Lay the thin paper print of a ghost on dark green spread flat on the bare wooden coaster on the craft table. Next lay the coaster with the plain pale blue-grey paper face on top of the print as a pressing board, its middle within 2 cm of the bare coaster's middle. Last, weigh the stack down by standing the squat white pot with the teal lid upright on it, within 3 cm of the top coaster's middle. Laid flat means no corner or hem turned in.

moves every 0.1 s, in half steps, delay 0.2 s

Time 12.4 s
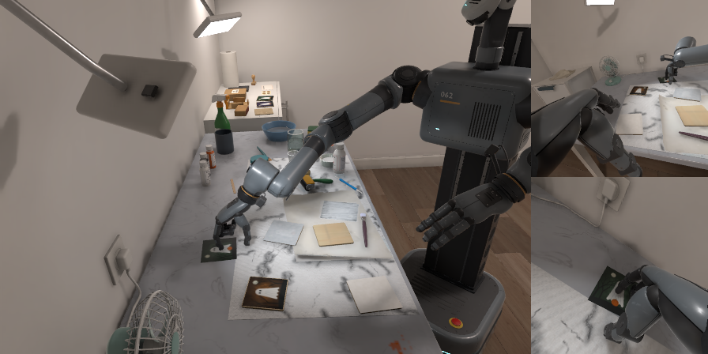C528 R469661457506599488400506499037t517510623i527582625m506544574r487540566e552605530 L594624415465589529584516552096t517513622i529394623m506393625r482393621e715553415

R522506501t500511500i499487499
R520504501t500499500i500501500m500500501r500500501
R518504499
R518504499i501508501
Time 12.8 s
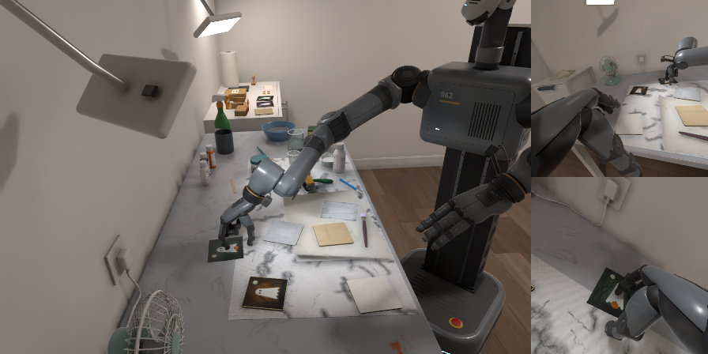C528 R473661457506599488400506499028t517516624i526576624m506544572r487540564e551607535 L594624415465589529584516552096t517513622i529394623m506393625r482393621e715553415

R516504499t500498500
R514504500i500502500
R512506500500500498500i500498500
R512506500t500505500i500497500
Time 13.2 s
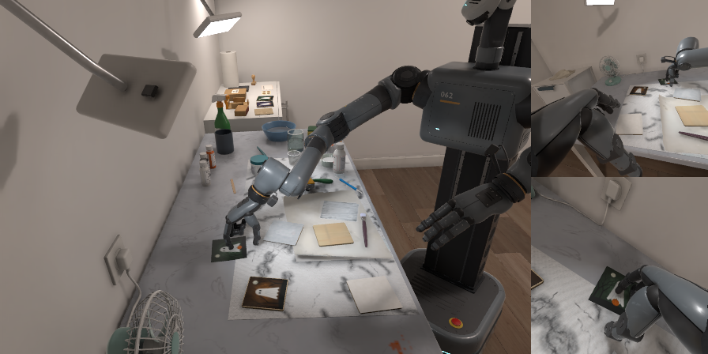C528 R476661457506599488400506499035t517512624i527583625m506544575r487540567e551609538 L594624415465589529584516552096t517513622i529394623m506393625r482393621e715553415

R510506502t500509499i499491499m500500498r500500498
Rt501514499i499486499m500500497r500500497
R502504500t501514498i499485498
Rt500493500i500501500m500500502r500500502
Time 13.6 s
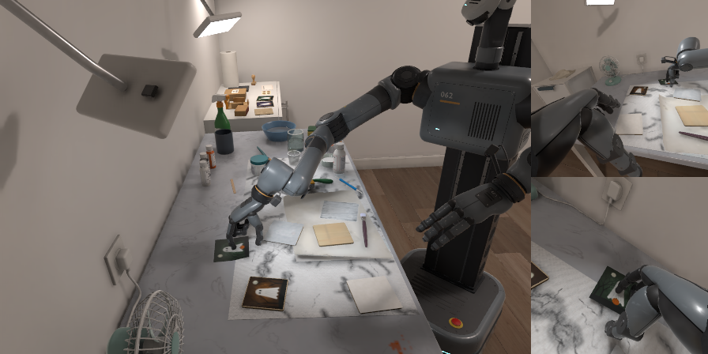C528 R478661457506599487400506499031t517516624i527582625m506544575r487540566e551610540 L594624415465589529584516552096t517513622i529394623m506393625r482393621e715553415

Rt499488501i500504501
Ri501506501 L500500500
Ri500504501
Ri500503500
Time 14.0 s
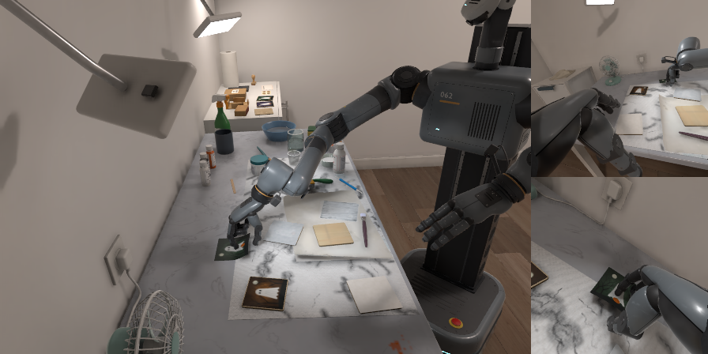C528 R478661457506599488400506499026t517518623i526578625m506544574r487540566e551610540 L594624415465589529584516552096t517513622i529394623m506393625r482393621e715553415

R500506500t500502500i500501500
R498506500i500499500
R496506500t500504500i500498500
R494506500i500498500
R494506500t500507499i499494499m500500498r500500498
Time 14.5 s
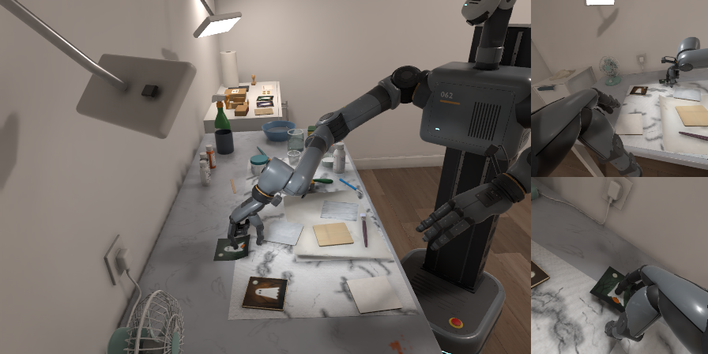C528 R479661457506599488400506499031t517514624i526579625m506544575r487540567e551610539 L594624415465589529584516552096t517513622i529394623m506393625r482393621e715553415

R494506500t501510499i499490499m500500497r500500497
R494506500t501507499i500493499
R496504500t500508499i499492499m500500497r500500497
R496504500500500496500t500504500m500500497r500500497
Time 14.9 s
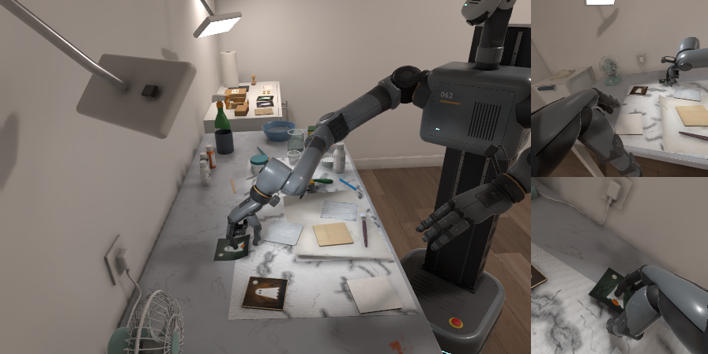C528 R477661457506599488400506499022t517521623i526574624m506544574r487540565e551609538 L594624415465589529584516552096t517513622i529394623m506393625r482393621e715553415

R496504500t500506499i499493499m500500497r500500497
R496504500502500496500t500503500i500495500m500500497r500500497
R494504500t500505499i499493499m500500497r500500497
R494504500500498496500t500502500i500496499m500500497
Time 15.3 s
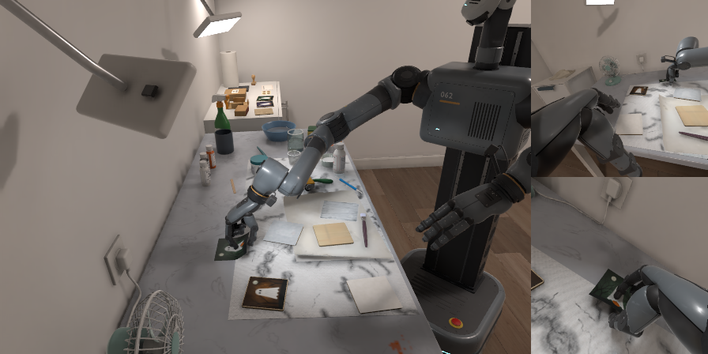C528 R476661457508599487400508499012t517528622i525568624m506544570r487540562e551609537 L594624415465589529584516552096t517513622i529394623m506393625r482393621e715553415

R496504500500498496500t500506499i499493498m500500497r500501498
R496504500500500496500m500500497r500501498
R498502500500500496500
Rt500503500i499495500m500501498r500501498
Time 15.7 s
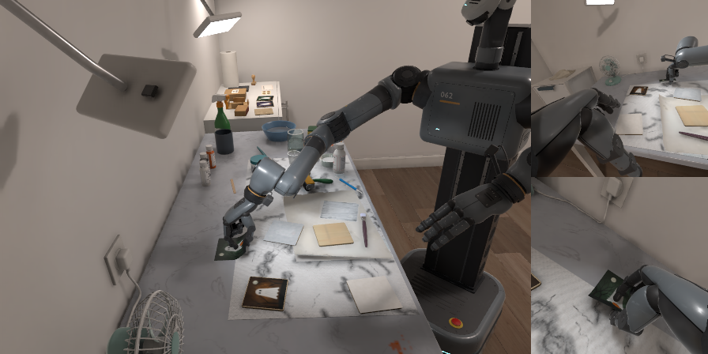C528 R475661457510599488400510499005t517532622i525563623m506544566r487541559e551607535 L594624415465589529584516552096t517513622i529394623m506393625r482393621e715553415

hold
Rt500502500i499495499r500501499
Rt500503499i499493498r500501500
R502504502502500502500
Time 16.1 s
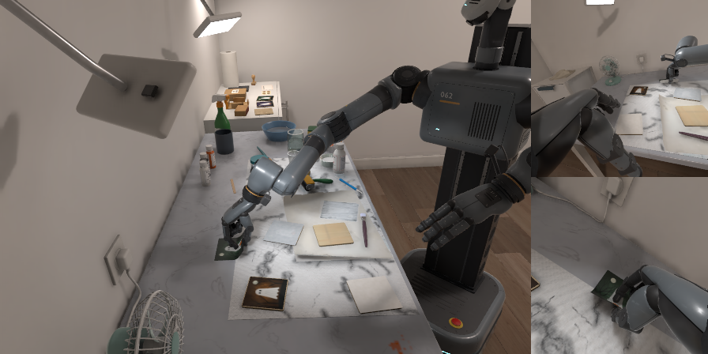C528 R474661457511599487401511499000t517536621i525561624m506545564r487542557e551607534 L594624415465589529584516552096t517513622i529394623m506393625r482393621e715553415

R502500502502500514500
R506498500501502528500t500502500e493514536
R506494500499502534500
R506492500499502536500i500498500
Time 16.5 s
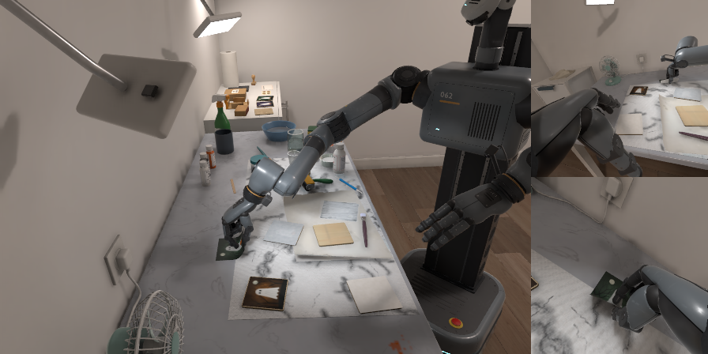C528 R474661457507599488400507499000t517539621i524556622m506545564r486543557e551608535 L594624415465589529584516552096t517513622i529394623m506393625r482393621e715553415

R506494500499502536500t500502500
R508494498499500536500i500498500
R508494500501500536500t501503500i500497500
R508496500501502536500i500497499
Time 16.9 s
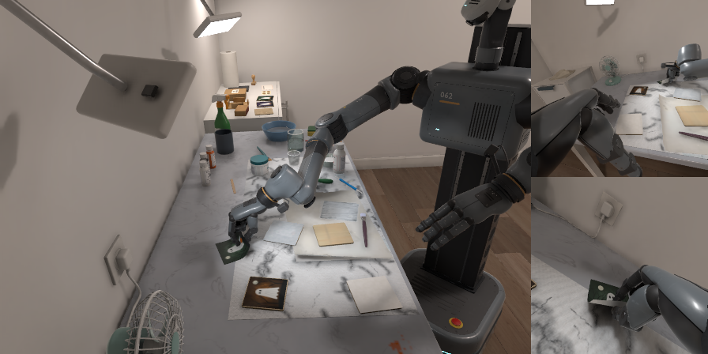C528 R474660457481597489402481501000t517540621i524554622m506545564r486543557e551611543 L594624415465589529584516552096t517513622i529394623m506393625r482393621e715553415

R506496500499502536500t501504499i500496499
R506498500499502536500t500505499
R506498500499502536500
R506496498499502534500i499495499
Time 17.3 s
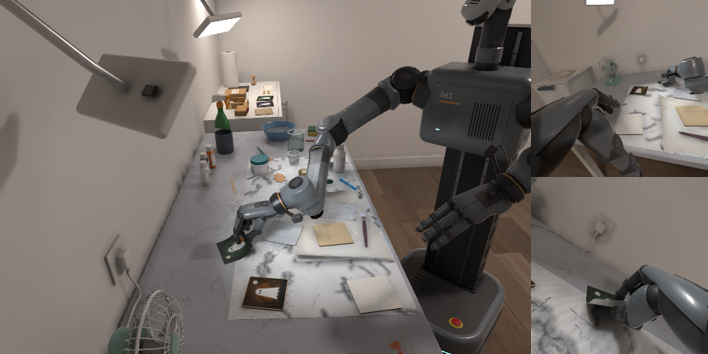C528 R475659457456589489410456501000t518540622i524554623m506545564r486543557e552615545 L594624415465589529584516552096t517513622i529394623m506393625r482393621e715553415

R502496500501500522500
R500496500t501505498
Rt501506498i500494498
R502496500
